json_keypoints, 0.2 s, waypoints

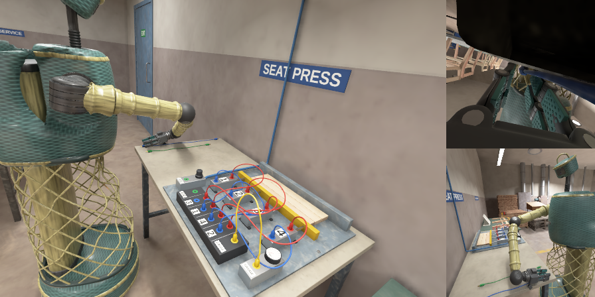R 331 320 29, -93 -26 -26, 27 -96 0, 28. Base. Camera 370 -1215 649, 31 87 -38, 95 -28 12
{"arm": {"points": [442.0, 351.3, 60.3, 324.0, 343.1, 28.9, 337.1, 296.6, 28.9]}, "base": [0.0, 0.0, 0.000]}

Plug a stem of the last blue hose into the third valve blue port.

{"arm": {"points": [437.9, 349.3, 57.3, 321.4, 337.2, 24.9, 331.4, 300.3, 25.1]}, "base": [-0.1, 0.0, 0.001]}
